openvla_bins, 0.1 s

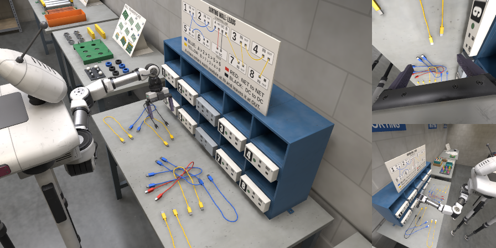R -125 -59 1656, 19 92 35, 85 -34 41, 110. Base. Camera 1173, 0 -78 -62

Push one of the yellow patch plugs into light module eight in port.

129 139 136 124 130 126 162 128 128 128
